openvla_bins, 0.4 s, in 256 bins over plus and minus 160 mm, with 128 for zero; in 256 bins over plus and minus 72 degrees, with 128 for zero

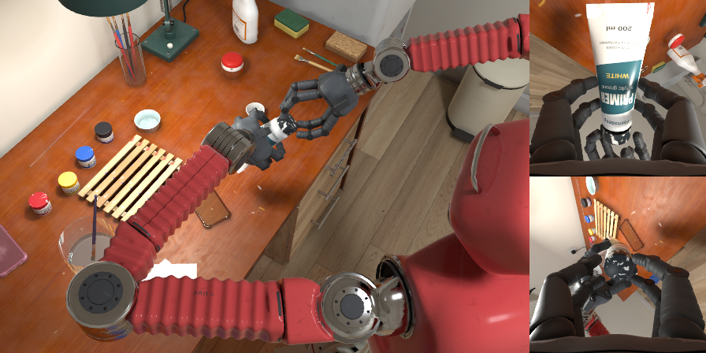R 61 -121 1123, -77 44 46, 63 59 50, 41, tips 18 -29 146, 18 28 146, -18 28 146, -18 -28 146. L 1 -86 1160, 29 -15 95, -49 -87 1, 51, tips 18 33 146, 18 -34 146, -18 -31 146, -18 30 146. Camera 1122, 4 -55 -83

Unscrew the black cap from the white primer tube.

125 130 130 128 128 128 94 128 121 130 128 139 131 128 139 131 128 117 131 128 128 128 128 128 128 74 128 128 128 128 128 128 128 128 128 128 128 128
